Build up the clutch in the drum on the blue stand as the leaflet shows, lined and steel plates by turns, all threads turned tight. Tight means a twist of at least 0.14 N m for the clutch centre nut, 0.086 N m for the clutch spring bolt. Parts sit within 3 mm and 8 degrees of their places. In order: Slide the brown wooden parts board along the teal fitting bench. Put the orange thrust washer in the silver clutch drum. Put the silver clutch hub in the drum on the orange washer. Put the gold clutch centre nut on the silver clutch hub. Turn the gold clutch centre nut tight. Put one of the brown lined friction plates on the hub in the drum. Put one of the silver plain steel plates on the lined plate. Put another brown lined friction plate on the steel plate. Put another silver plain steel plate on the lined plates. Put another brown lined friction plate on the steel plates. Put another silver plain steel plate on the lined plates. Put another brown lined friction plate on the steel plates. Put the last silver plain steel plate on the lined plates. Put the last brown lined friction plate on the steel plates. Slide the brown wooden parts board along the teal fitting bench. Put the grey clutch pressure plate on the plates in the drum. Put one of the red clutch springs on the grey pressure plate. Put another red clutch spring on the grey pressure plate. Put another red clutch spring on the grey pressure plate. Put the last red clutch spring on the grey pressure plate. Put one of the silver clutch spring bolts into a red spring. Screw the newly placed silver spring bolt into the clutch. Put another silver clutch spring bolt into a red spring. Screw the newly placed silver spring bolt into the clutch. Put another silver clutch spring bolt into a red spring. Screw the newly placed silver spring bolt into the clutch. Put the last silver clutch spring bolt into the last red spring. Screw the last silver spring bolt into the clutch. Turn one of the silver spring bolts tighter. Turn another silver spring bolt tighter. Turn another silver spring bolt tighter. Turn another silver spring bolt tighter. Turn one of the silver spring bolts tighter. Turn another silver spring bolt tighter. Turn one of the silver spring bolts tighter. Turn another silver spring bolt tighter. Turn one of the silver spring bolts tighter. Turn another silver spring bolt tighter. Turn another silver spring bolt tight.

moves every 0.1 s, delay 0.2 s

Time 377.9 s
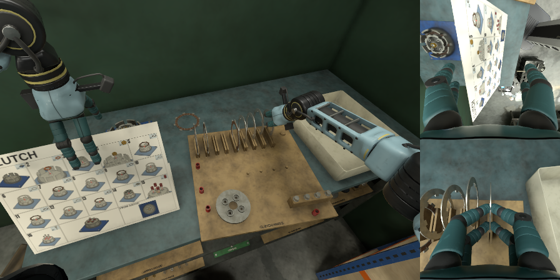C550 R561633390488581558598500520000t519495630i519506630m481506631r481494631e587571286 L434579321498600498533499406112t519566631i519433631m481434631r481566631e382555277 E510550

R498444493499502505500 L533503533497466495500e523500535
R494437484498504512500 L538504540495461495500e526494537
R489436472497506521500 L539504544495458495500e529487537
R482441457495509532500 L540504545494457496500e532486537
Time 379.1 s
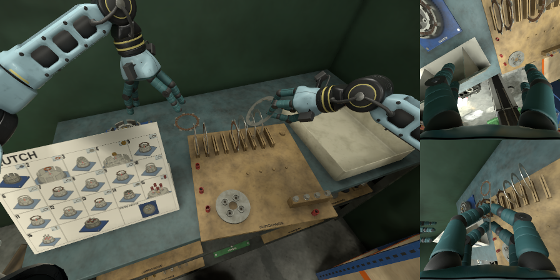C550 R543591356436557552561578488000t519495630i519506630m481506631r481494631e616566260 L468583354519597485598481497112t519566631i519433631m481434631r481566631e411552307 E510550

R448516510494501514500 L554505516486458499500
R456518516 L555505514485458499500
R465517515499500503500 L555505512484458500500
R478511509 L555506512483459501500
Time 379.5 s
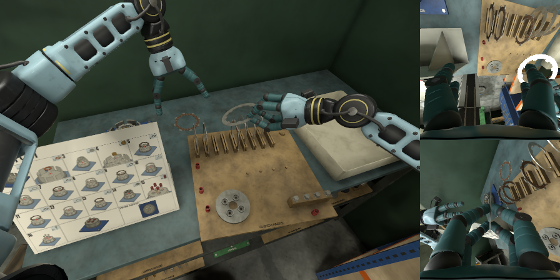C550 R527592354424545548539589477000t519495630i519506630m481506631r481494631e611572265 L484585360527595481589483543112t519566631i519433631m481434631r481566631e425552312 E510550

R488506504 L551508512483462501500
L540514510487471501500
L526519507492481500500
L512517503496490500500
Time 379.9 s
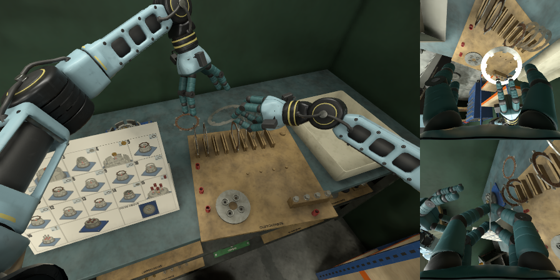C550 R520596357424544547537590477000t519495630i519506630m481506631r481494631e607573269 L502587365535591477560497580112t519566631i519433631m481434631r481566631e441551314 E510550

L504510501
hold
hold
hold
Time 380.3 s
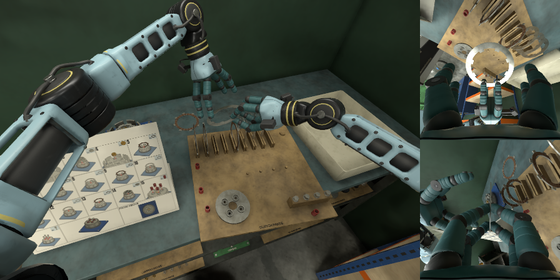C550 R520596357424544547537590477000t519495630i519506630m481506631r481494631e607573269 L505591366537590476553500585112t519566631i519433631m481434631r481566631e444553314 E510550

hold
Rt500520488i500467476m500467476 L502507496499500499500
L505514494498500499500
L507519492
L508520492498501500500
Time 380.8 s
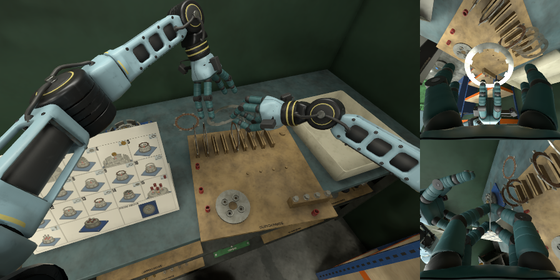C550 R520596357424544547537590477000t519495630i519506630m481506631r481494631e607573269 L506592366537590476553501585112t519566631i519433631m481434631r481566631e444554314 E510550

L508518492
L507516493
L504511494
hold
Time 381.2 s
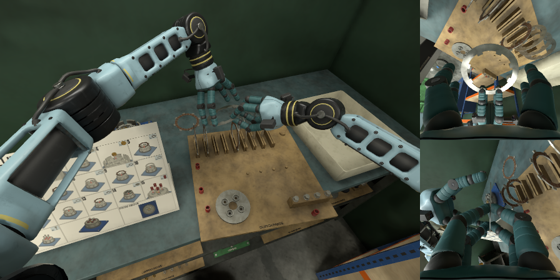C550 R520596357424544547537590477000t519495630i519506630m481506631r481494631e607573269 L509599364537589474554502584112t519566631i519433631m481434631r481566631e445557314 E510550

hold
hold
hold
Lt500494500i500507500m500506500r500494500
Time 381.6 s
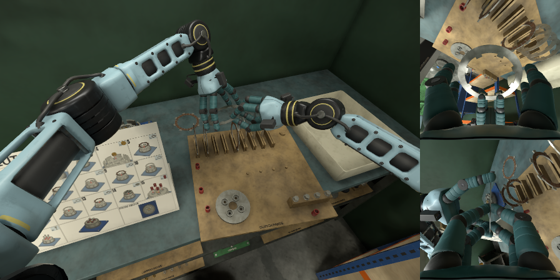C550 R520596357424544547537590477000t519495630i519506630m481506631r481494631e607573269 L510601363537589474554502584112t519566631i519433631m481434631r481566631e445558314 E510550

Lt500488500i500513500m500512500r500488500
Lr500488500
Lt500492500i500511500m500510500r500489500
Lt500499501i500504502m500503501r500496502
Lt500494502i500512503m500510503r500489503
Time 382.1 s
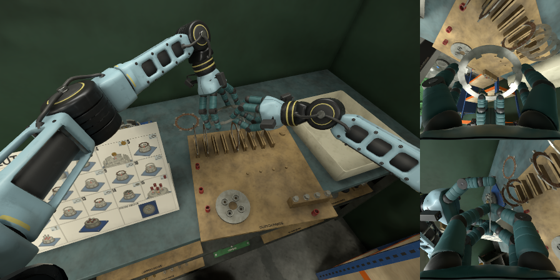C550 R520596357424544547537590477000t519495630i519506630m481506631r481494631e607573269 L510601363537589474554502584101t519558631i519441630m481441631r481559630e445558314 E510550

Lt500489503i500519504m500517504r500482504
Ri500467475 Lr500481504
hold
hold
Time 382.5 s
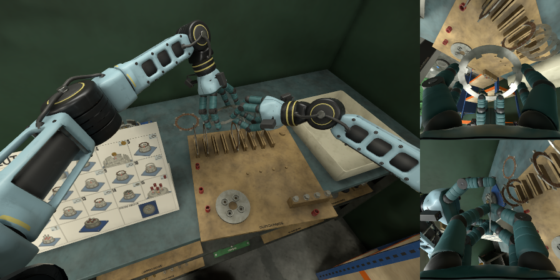C550 R520596357424544547537590477000t519495630i519506630m481506631r481494631e607573269 L510601363537589474554502584100t519558632i519442631m481442632r481559632e445558314 E510550

R499498499t500511495i500481490m500482490r500519490
Rt500501500i500500501m500501500r500501500
Rt500498500i500502500m500502500r500498500
R501498498t500496500i500504500m500504500r500496500
R507495494t500492500i500507499m500507500r500491500e506495496
R516491488t500491500i500508499m500508499r500491499 L498500499
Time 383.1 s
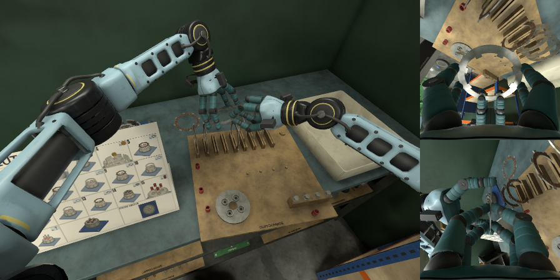C550 R520596357424544547537590477001t519493630i519510631m481509631r481492631e607573269 L509601363537589474554502584100t519558632i519442631m481442632r481559632e445558314 E510550

R527485482501500498500t500494501i500506500m500506500r500494500 L489500500501498501500
R533484480501499495500i500502500m500503500 L477501503501497503500
R526496489504496483500 L461503506502495506500
R513512502506493470500 L448505509502494508500
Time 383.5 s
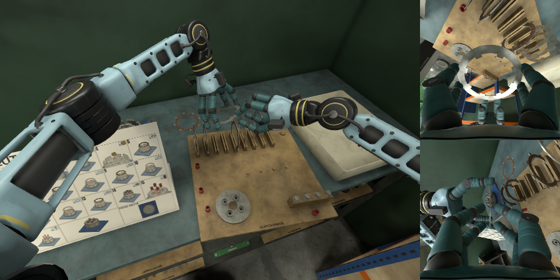C550 R527592353424545548539589477015t519485631i519516631m481516631r481484631e612570264 L507601363537590475553503585100t519558632i519442631m481442632r481558632e443558314 E510550

R500528516508490458500 L439506511502493509500
R492537524508487452500 L435507513502492509500
R489542528507485448500 L434507513503492509500
R488543529506483447500 L434507512503492510500
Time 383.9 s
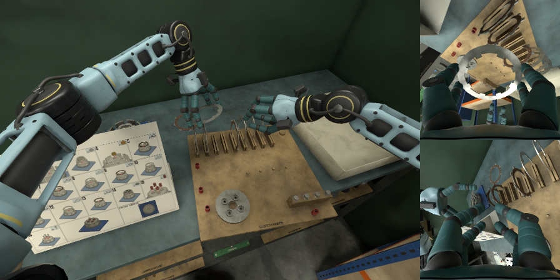C550 R530599356440566545569571488015t519485631i519516631m481516631r481484631e609565270 L490603367531593479546505589100t519558632i519442631m481442632r481558632e432558314 E510550

R488542528504482449500 L434507511503492510500
R489538526502482453500 L434506511503491510500
R491531521500485461500 L434508511504491510500
R493523515499488470500 L435509511504491510500
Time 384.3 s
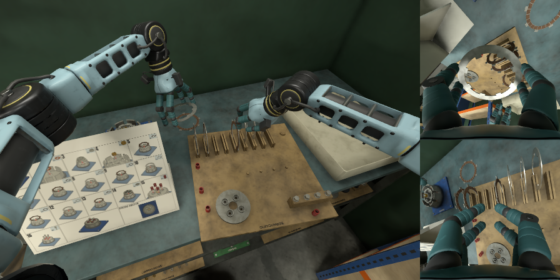C550 R527613365473587540596527507015t519485631i519516631m481516631r481484631e592561285 L470605371523596485537506593100t519558632i519442631m481442632r481558632e423558311 E510550

R496513508500493481500 L436513511504491509500
R498506503 L438517511504492509500
R500502500 L441522511504492509500
L443527511504492509500
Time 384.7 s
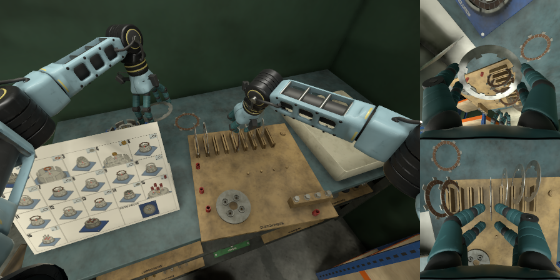C550 R526619369492592538599501517015t519485631i519516631m481516631r481484631e581559290 L450609375515598490528505596100t519558632i519442631m481442632r481558632e416558308 E510550

L445532510505492508500
L447537509505493507500
L451541508505493507500t499489502i501519503m501517503r501483503
L455543508504494507500
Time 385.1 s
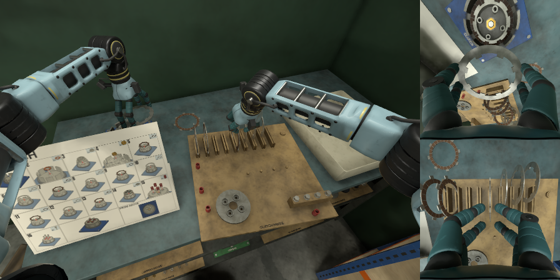C550 R526619369493592538598500517015t519485631i519516631m481516631r481484631e580559291 L432619379507600495519503598100t519558632i519442631m481442632r481558632e412560306 E510550

L463538506504495506500
L471530504503496505500
L483519502
hold
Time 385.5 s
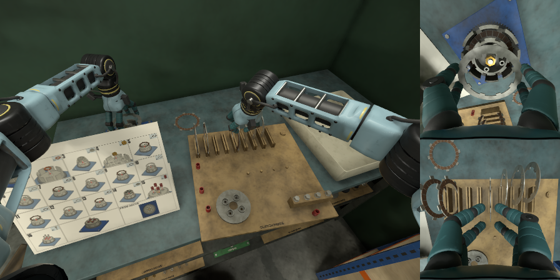C550 R526619369493592538599500517015t519485631i519516631m481516631r481484631e580559290 L419631382502600499513501599099t518558632i519442631m481442632r481559632e413564306 E510550

L497503499
hold
hold
hold
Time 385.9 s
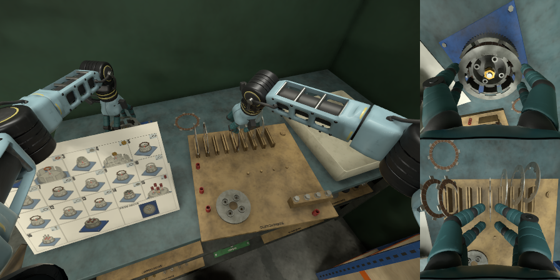C550 R526619369493592538599500517015t519485631i519516631m481516631r481484631e580559291 L417634383500600500512500599099t518558632i519442631m481442632r481559632e414565307 E510550

hold
hold
L502498498
L503497497
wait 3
L501499498
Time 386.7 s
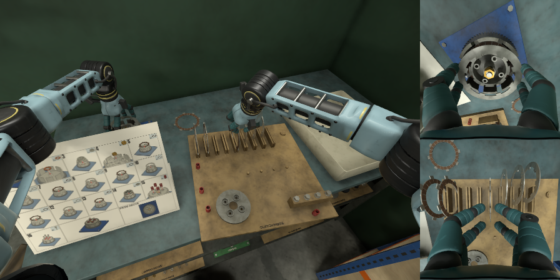C550 R526619369493592538599500517015t519485631i519516631m481516631r481484631e580559291 L417634383500600500512500599099t518558632i519442631m481442632r481559632e414565306 E510550

hold
hold
R500508502 L501505497
R500517505 L500511497500500499500
R499523508 L500511497
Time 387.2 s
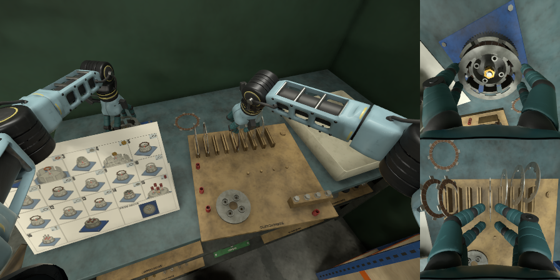C550 R526619369493592538599500517015t519485631i519516631m481516631r481484631e580559291 L417634383500600500512500599099t518558632i519442631m481442632r481559632e414565307 E510550

R499523508
R500522507
R500519506500500500500
R500514504 L501499497
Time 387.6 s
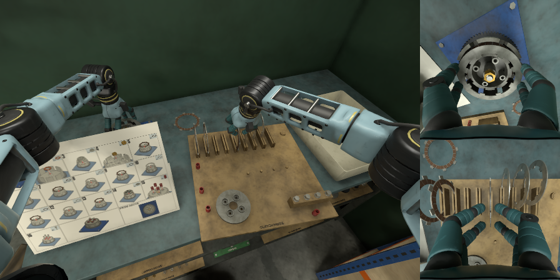C550 R525626372493592538598500517015t519485631i519516631m481516631r481484631e576563291 L417637382501600500512500599099t518558632i519442631m481442632r481559632e415566307 E510550

hold
hold
Rt500506500i500496500m500495500r500505500 Lt500492502i500514503m500513503r500488502
Lt500497501i500505501m500504501r500496501
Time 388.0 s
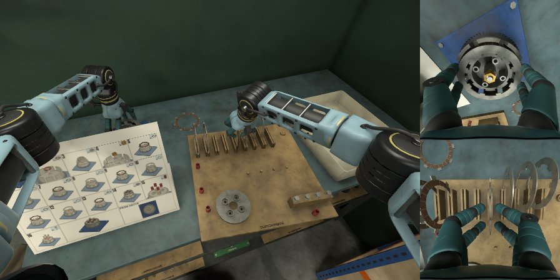C550 R525630373493593537598500517015t519485631i519516631m481516631r481484631e573564291 L417637382501600500512500599099t518558632i519442631m481442632r481559632e415567307 E510550

R501499498t500506500i500496500m500495500r500505500 Lt500501500i500499500m500499500r500501500
Rt500506500i500496500m500495500r500505500 Lt500503500i500497500m500497500r500503500
Rt500506500i500496500m500495500r500505500 Lt500505500i500495500m500496500r500504500
Ri500496500m500495500r500505500 Lt500507500i500494500m500495500r500505500
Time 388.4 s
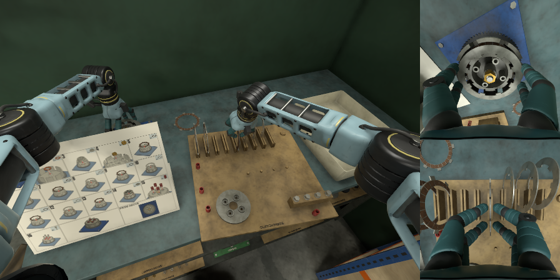C550 R525630374493592538598500517005t519491631i519512631m481511631r481489631e573565291 L417637382501600500512500599102t519559632i519440631m481440632r481560632e415567307 E510550

Rt500501499i500496500m500499500r500505500 Lt500505500
Rt500510495i500488495m500487494r500512494
Rt500518489i500475485m500474484r500524484 Lm500498500
Rt500525484i500467476m500465475r500533475
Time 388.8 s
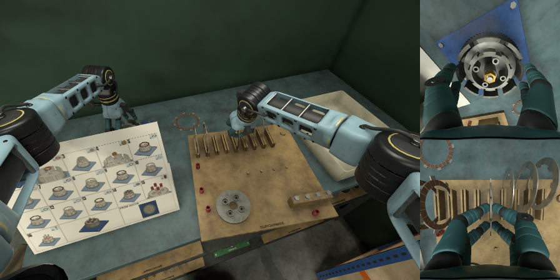C550 R525630374494592538598500517000t519494631i519509631m481509632r481493632e573564292 L417637382501600500512500599112t519566632i519434631m481435632r481565632e415567307 E510550

Rt500523485r500531477 Lm500499499
hold
Rt500522486
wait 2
R501487498 L502487498
R501474498 L504475497500501500500
R503459495501502504500 L510459496500502499500
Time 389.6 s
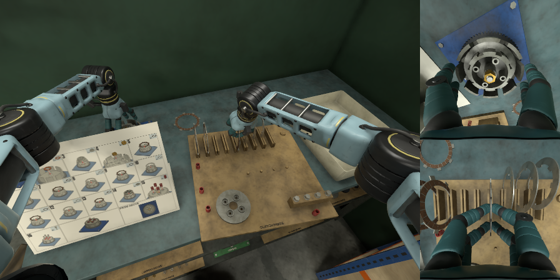C550 R525630373494592538598500517000t519496630i519508630m481508631r481495630e573564291 L417637382501600500512500599112t519566632i519434631m481434631r481566632e415566307 E510550

R505450490501504509500 L518449494499503498500
R512447479502509522500 L525442493498503497500
R518447469502514534500 L531439492498504496500
R524448460500518546500 L535439491497505496500
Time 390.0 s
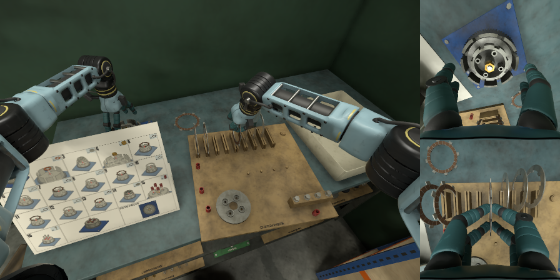C550 R526619372490592539599505515000t519496630i519508630m481507631r481495630e581559290 L420626382502600499514500599112t519566632i519434631m481434631r481566632e411561305 E510550

R527447454498520552500 L537440491497505495500
R527447451494519556500e572515434 L540444490497506495500
R524449453492518557500e560515432 L544448489497506494500
R510459464491514553500 L550455488496507493500
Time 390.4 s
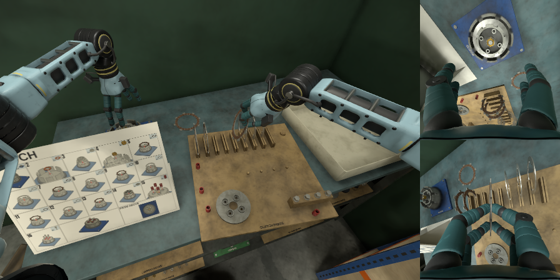C550 R531603361458579544588548497000t519496630i519508630m481507631r481495630e606562275 L430607380506600497519502598112t519566632i519434631m481434631r481566632e410555306 E510550

R494474479491511547500 L555463488496508492500
R476493498493507533500 L560473488496508492500
R465509513495504520500 L563482488496509491500
R462516519 L565490487496509491500
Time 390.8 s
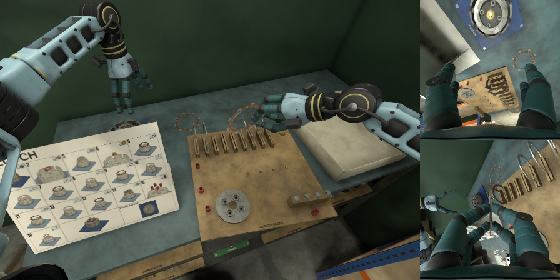C550 R531590351427549547545587480000t519496630i519508630m481507631r481495630e615567262 L448593377514599492528504596112t519566632i519434631m481434631r481566632e415551310 E510550

R466517517 L566494486496509490500
R477511511 L566497485497509490500
L567499484497509490500
L567500485497509490500
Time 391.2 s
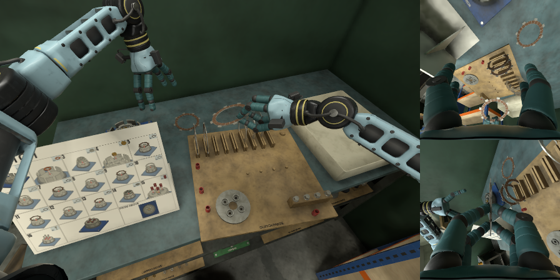C550 R522595356424545547538590477000t519496630i519508630m481507631r481495630e609572268 L466590373521597487536505593112t519566632i519434631m481434631r481566632e424551312 E510550

L568500485497509489500
R500500499 L566501486498508489500
L564502486498508489500
Rt500521487i500467476r500530479 L554502488499507491500
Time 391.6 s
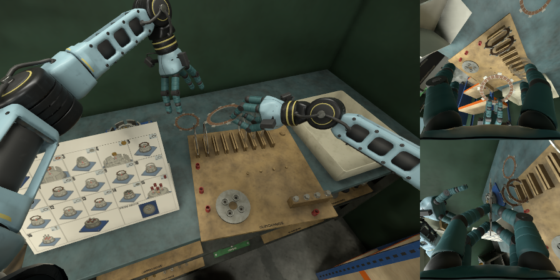C550 R520596357424544547538590477000t519496630i519508630m481507631r481495630e608572269 L487590369529594481545504589112t519566632i519434631m481434631r481566632e434552314 E510550

L543501490499505493500
L527500493500503495500
L514500495
hold
